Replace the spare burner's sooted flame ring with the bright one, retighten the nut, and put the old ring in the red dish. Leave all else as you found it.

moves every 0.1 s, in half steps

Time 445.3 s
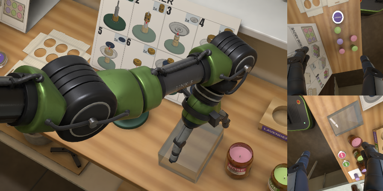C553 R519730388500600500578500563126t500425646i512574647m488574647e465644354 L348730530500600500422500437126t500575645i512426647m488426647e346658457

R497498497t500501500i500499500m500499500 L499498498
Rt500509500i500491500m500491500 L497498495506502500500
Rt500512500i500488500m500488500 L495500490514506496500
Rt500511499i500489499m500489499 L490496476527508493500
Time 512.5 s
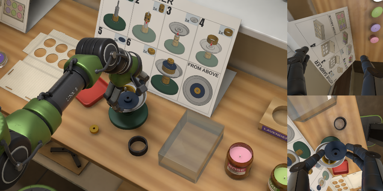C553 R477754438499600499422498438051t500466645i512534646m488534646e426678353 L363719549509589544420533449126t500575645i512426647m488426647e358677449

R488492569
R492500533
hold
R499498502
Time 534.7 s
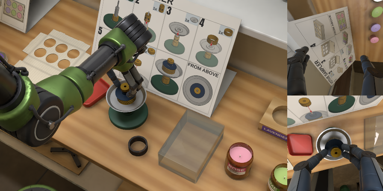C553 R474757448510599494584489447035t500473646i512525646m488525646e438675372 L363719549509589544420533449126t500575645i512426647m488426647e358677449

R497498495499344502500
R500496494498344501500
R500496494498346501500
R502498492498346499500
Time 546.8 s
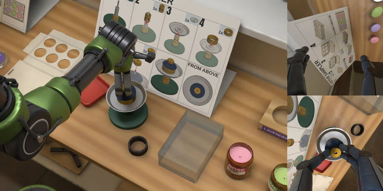C553 R475758448501599489504489401020t500481644i512518646m488517646e433677365 L363719549509589544420533449126t500575645i512426647m488426647e358677449

R496498499502362501500t500497500i500504500m500505500
R496498499502350501500t500494500i500506500m500508500
R496498499502346501500t500493501i500505501
R497498497501344502500t500496501i500504501m500504501
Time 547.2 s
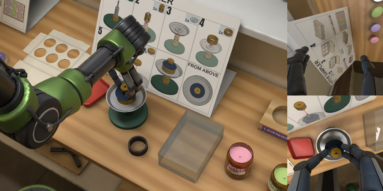C553 R474758448509599493577489438033t500474645i512524646m488525646e437676370 L363719549509589544420533449126t500575645i512426647m488426647e358677449

R497498495499344502500
R498498493499344502500
R498498493498344501500
R500498494498346501500
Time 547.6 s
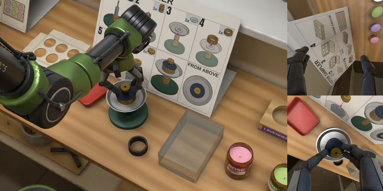C553 R474758447511599503597489522035t500473645i512525647m488526647e442673379 L363719549509589544420533449126t500575645i512426647m488426647e358677449

R500498492498346499500
R502498492498346499500
R502496492498344499500
R504498495498344499500
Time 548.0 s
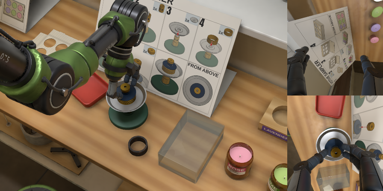C553 R475758447504599510544489589035t500473645i512525647m488526647e443671384 L363719549509589544420533449126t500575645i512426647m488426647e358677449

R503498497498344499500
R505498497499344498500
R503498497499344498500
R503498497499344498500
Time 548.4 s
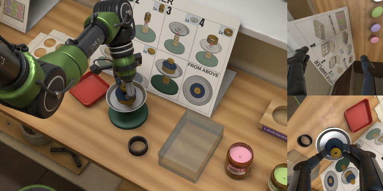C553 R475757447495599510458489590035t500473645i512525647m488526647e439672383 L363719549509589544420533449126t500575645i512426647m488426647e358677449

R502498499501346498500
R502498501501346498500
R502498501501344498500
R501498502501344498500
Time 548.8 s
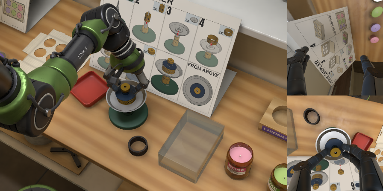C553 R475757447489599502404489524035t500473645i512525647m488526647e434675375 L363719549509589544420533449126t500575645i512426647m488426647e358677449

R499498502502344499500i500499500m500499500
R499498502504350499500t500504500i500495500m500495500
R499498502504358499500m500495500
R499498502504380499500t500504500i500495500m500494500
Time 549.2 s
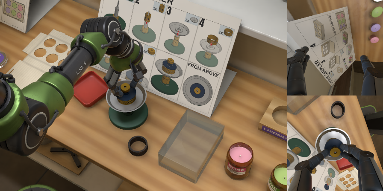C553 R475757448491599492419488443027t500477645i512521647m488522647e432677366 L363719549509589544420533449126t500575645i512426647m488426647e358677449

R501498502504422499500t500504500i500495500m500494500
R502500501504476499500t500504500
R501500496502538499500t500504501
R502502494502586501500t500504499i500496499m500496499
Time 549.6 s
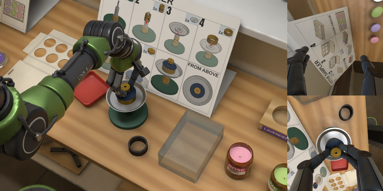C553 R475757448492599493425489434020t500481646i512518647m488518647e431677365 L363719549509589544420533449126t500575645i512426647m488426647e358677449

R502502494500620500500t500511495i500490496m500489496
R502502494500636500500t500510495i500492497m500491496
R500500494499644498500m500493497
R500498494499646498500t500512495i500491497m500491497
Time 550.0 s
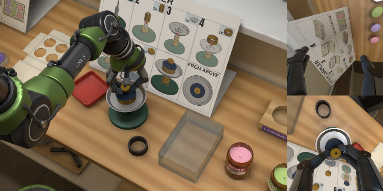C553 R475758447489599501401489505016t500482644i512515646m488516646e433676370 L363719549509589544420533449126t500575645i512426647m488426647e358677449

R500498494499646498500t500519491i500486494m500485494
R497498495500646500500t500523489i500483493m500482492
R497498495500646500500t500523489i500481492m500481492
R497498495498646499500t500524488m500480491
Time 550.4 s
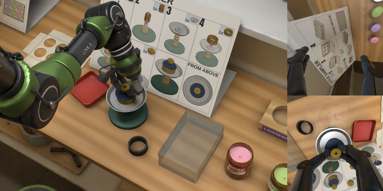C553 R475758447493599509437489577014t500483643i512515645m488515646e436674378 L363719549509589544420533449126t500575645i512426647m488426647e358677449

R495498496498644501500i500481492
R495496496498644501500
R495496496499644502500
R496496499499646502500
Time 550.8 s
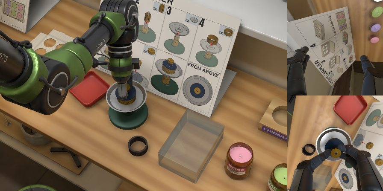C553 R475758447502599511515489598014t500483643i512515645m488515646e441671384 L364719549509589544420533449126t500575645i512426647m488426647e358677449

R496496499499646502500
R496496501499646502500
R496498501499646502500
R496498501499646502500
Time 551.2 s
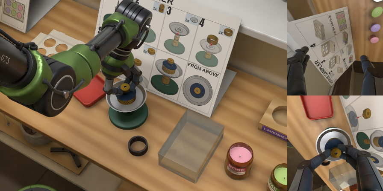C553 R474758447509599506583489554014t500483643i512515645m488515646e443671384 L363719549509589544420533449126t500575645i512426647m488426647e358677449

R498498501500646500500
R498498501500644500500
R499496502502644501500
R499496502501640502500
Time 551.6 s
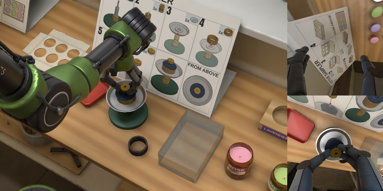C553 R474758448511599497596489475014t500483643i512515645m488515646e441673377 L363719549509589544420533449126t500575645i512426647m488426647e358677449

R499496502501604502500
R498496499502558501500t500521490i500482492m500482492
R498496499502522501500t500516494i500486495m500485495
Rt500519492i500484493m500483493
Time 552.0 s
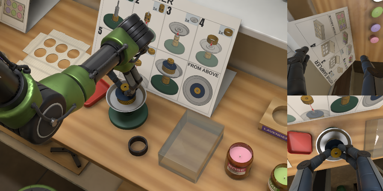C553 R474758448508599494581490442015t500483643i512515646m488515646e439675372 L364719549509589544420533449126t500575645i512426647m488426647e358677449

Rt500522490i500482492m500481492
hold
R498498499501496498500t500512495i500489496m500489496
Rt500501500i500499500m500499500
R499498498500494500500t500498500i500501500m500501500
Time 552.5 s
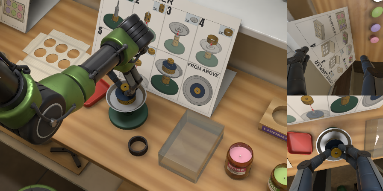C553 R474758448508599494581490442016t500483644i512516646m488516646e438675372 L363719549509589544420533449126t500575645i512426647m488426647e358677449

R499498498500492500500t500497500i500502500m500502500
R499498498500488500500t500497500i500503500m500503500
R499498498500484500500t500494501i500507500m500507500
R499498496500460500500i500508500m500508500
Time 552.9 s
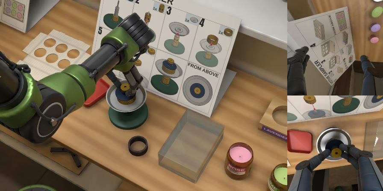C553 R474758448509599495584490447024t500479644i512520646m488521647e439675373 L363719549509589544420533449126t500575645i512426647m488426647e358677449

R498498493500418500500t500496501i500506500
R498498493500380500500t500497501i500502500m500502500
R498496493500356500500
R500496494500348500500
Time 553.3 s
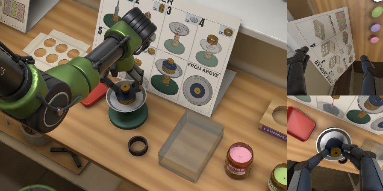C553 R474757448511599501599489500034t500474645i512525646m488526647e442673378 L363719549509589544420533449126t500575645i512426647m488426647e358677449

R500496494498346499500
R500496494498346499500
R500496494498348499500
R502496494498348499500
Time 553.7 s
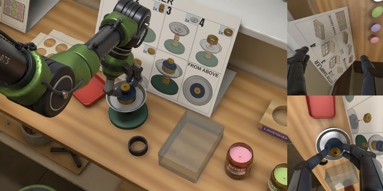C553 R475757447507599510563488577034t500474646i512525646m488526647e443671384 L363719549509589544420533449126t500575645i512426647m488426647e358677449

R504498495498346499500
R503498497498346499500
R503498497498346499500
R503498497499346498500t500505500i500496500m500495500
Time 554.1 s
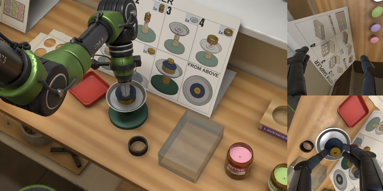C553 R475757447497599511480488597034t500474646i512525646m488526647e439672383 L363719549509589544420533449126t500575645i512426647m488426647e358677449

R502498499499346498500
R502496499499368498500t500505500i500496500m500495500
R501496498499416498500t500505500i500496500m500495500
R499496498501464498500i500496500m500495500
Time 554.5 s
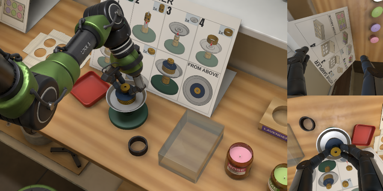C553 R475757447491599505418490556023t500480646i512521646m488520647e435674377 L363719549509589544420533449126t500575645i512426647m488426647e358677449

R499498498502494499500t500501500i500499500m500499500
R499500498502524501500t500511496i500493498m500492497
R499502496502564501500t500524488i500483493m500482492
R497502495500604500500t500524488i500483493m500482492
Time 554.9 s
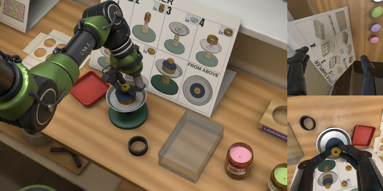C553 R475757447492599507423489563016t500483645i512517645m488516646e436674378 L363719549509589544420533449126t500575645i512426647m488426647e358677449

R495500496500626500500t500526486i500481492m500480491
R495502496500632500500t500528484i500478490m500477489
R494508498499626502500t500531481i500475489m500474488
R494512498499620502500t500534478i500473487m500472486
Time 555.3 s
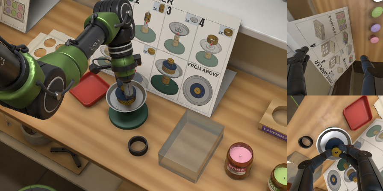C553 R475757447499599511483489598014t500485643i512516645m488516645e439672383 L363719549509589544420533449126t500575645i512426647m488426647e358677449

R496510501499616502500t500535477i500471486m500470485
R496510501499614502500i500471485
R495508503499614502500t500534478m500470484
R498508501499598502500
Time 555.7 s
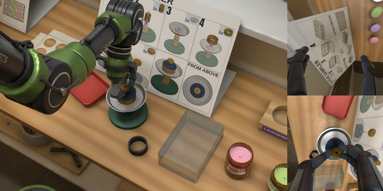C553 R474758447506599510546489588013t500486643i512516645m488516645e442671385 L363719549509589544420533449126t500575645i512426647m488426647e358677449

R498508501499566502500
hold
hold
hold
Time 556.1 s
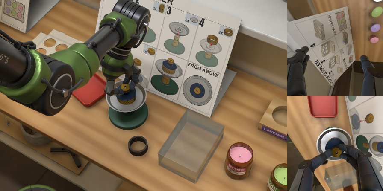C553 R474758447508599508569489572013t500486643i512516645m488516645e443671384 L363719549509589544420533449126t500575645i512426647m488426647e358677449

hold
R499508502499548502500
R499508502499586502500
R499508502499584502500
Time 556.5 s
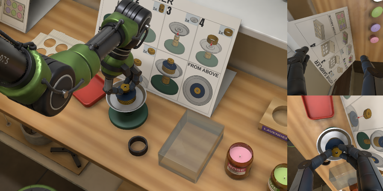C553 R474758447509599506582489557013t500486643i512516645m488516645e443671384 L363719549509589544420533449126t500575645i512426647m488426647e358677449

R500508500502552501500
hold
hold
hold
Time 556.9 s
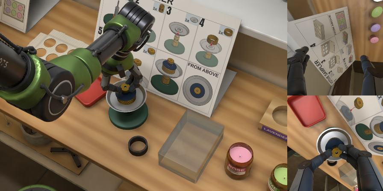C553 R474758447510599504592489538013t500486643i512516645m488516645e443672382 L363719549509589544420533449126t500575645i512426647m488426647e358677449

hold
R500508500500536500500
R499508502499566502500
R499508502499566502500
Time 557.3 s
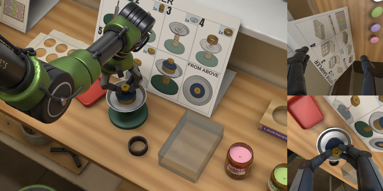C553 R474758447511599503596489524013t500486643i512516645m488516645e443672381 L363719549509589544420533449126t500575645i512426647m488426647e358677449

R500508500
Rt500533479m500469484
hold
hold
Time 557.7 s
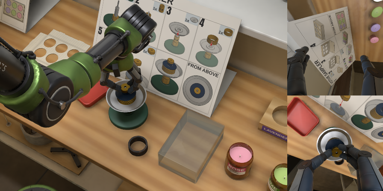C553 R474758447510599501599490508013t500486643i512516645m488516645e442672379 L363719549509589544420533449126t500575645i512426647m488426647e358677449

R501508498500526500500
R500508500500546500500
R500508500502544501500
R501508498502528501500
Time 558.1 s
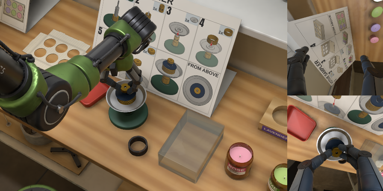C553 R474758448511599499599489489013t500486643i512516645m488516645e442673378 L363719549509589544420533449126t500575645i512426647m488426647e358677449

hold
R501508498
hold
hold
R501508498500518500500
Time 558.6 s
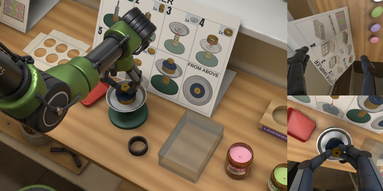C553 R474758448511599499599489487013t500486643i512516645m488516645e441673377 L363719549509589544420533449126t500575645i512426647m488426647e358677449

R501508498500532500500
R501508498499532502500
hold
hold
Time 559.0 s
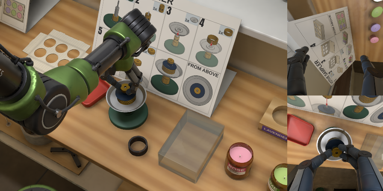C553 R474758448510599497596490474013t500486643i512516645m488516645e441674376 L363719549509589544420533449126t500575645i512426647m488426647e358677449

hold
hold
R501508498502518501500
R501508498500532500500t500533480i500470484m500468483
R501508498500532500500
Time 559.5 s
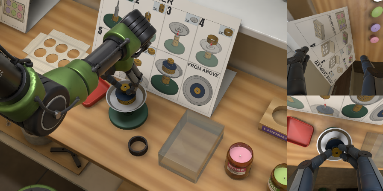C553 R474758448510599497594490468013t500486643i512516645m488516645e440674375 L363719549509589544420533449126t500575645i512426647m488426647e358677449

R501508498
hold
hold
hold
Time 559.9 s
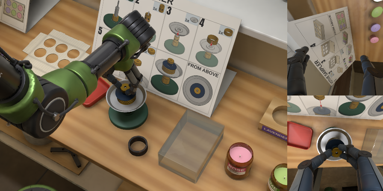C553 R474758448510599495591489461013t500486643i512516645m488516645e440674375 L363719549509589544420533449126t500575645i512426647m488426647e358677449

R501508498502520501500
R501508498502532501500
R501508498500532500500
R501508498500520500500
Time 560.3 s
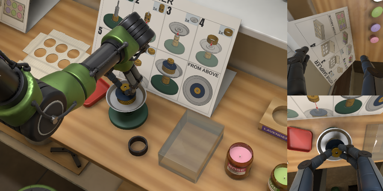C553 R474758448509599495586489450013t500485643i512516645m488516645e439675373 L363719549509589544420533449126t500575645i512426647m488426647e358677449

hold
hold
R499504498500498500500t500525487i500477489m500475488
R499500498500492500500t500509496i500492497m500491497
Rt500499500i500501500m500501500
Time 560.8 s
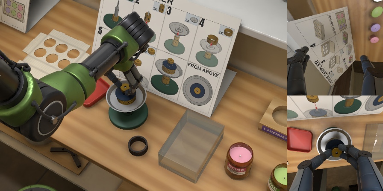C553 R474757448509599494586489451014t500485643i512516645m488517645e439675373 L363719549509589544420533449126t500575645i512426647m488426647e358677449

Rt500498500i500502500m500502500
Rt500498500i500503500m500502500
R499500498t500497500i500504500m500503500
Rt500491501i500509501m500508500
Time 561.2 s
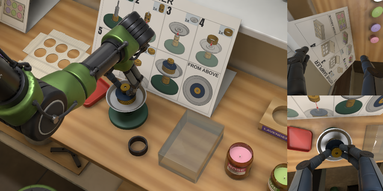C553 R474758448509599495587489452021t500482643i512519645m488520646e439675373 L363719549509589544420533449126t500575645i512426647m488426647e358677449

Rt500490502i500510502m500509501
Rm500506501
R499496498i500503501m500502501
R499486498
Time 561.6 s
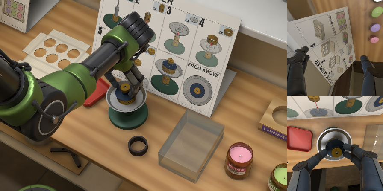C553 R474758448509599495587489452039t500472645i512529647m488528647e439675373 L363719549509589544420533449126t500575645i512426647m488426647e358677449

R499470496502502501500
R502454486502512501500
R503446470501528502500t500495501i500504500m500504500
R507456448503554505500t500487501i500512500m500513500
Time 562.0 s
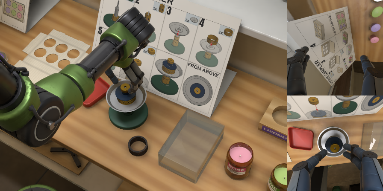C553 R474751447509600495584490447041t500471645i512529647m488529647e437676370 L363719549509589544420533449126t500575645i512426647m488426647e358677449

R511470428505574506500t500487500i500512500
R519490416507590506500
R524504413505596504500
R529518419505598504500
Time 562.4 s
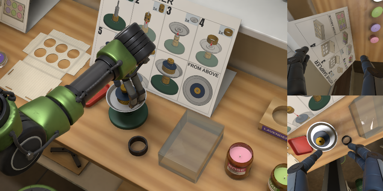C553 R477748434502600495551495414065t500458646i512540647m488540647e429678357 L363719549509589544420533449126t500575645i512426647m488426647e358677449

R531526426504596501500
R528532435502598499500
R520536446502598499500
R511550455502596499500
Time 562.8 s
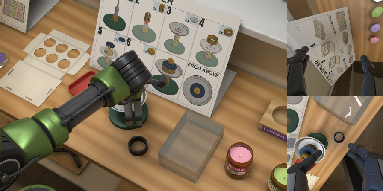C553 R481753423499600496497496400066t500458645i512541647m488541647e422678348 L363719549509589544420533449126t500575645i512426647m488426647e358677449

R506566466503590497500
R501588475501572496500
R498602485501550496500
R498592491501528498500
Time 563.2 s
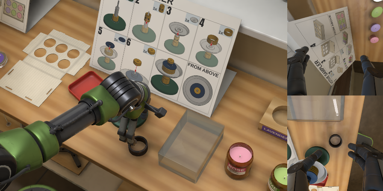C553 R482766419498600498453497412066t500458645i512541647m488541647e420678346 L363719549509589544420533449126t500575645i512426647m488426647e358677449

R497568495
R499536498
R499516498
hold
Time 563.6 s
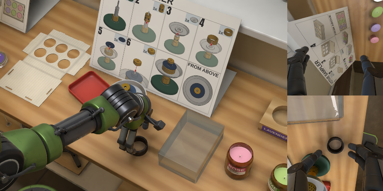C553 R482775418498600498449498414066t500458645i512541647m488541647e422678349 L364719549509589544420533449126t500575645i512426647m488426647e358677449

hold
hold
hold
R501510498
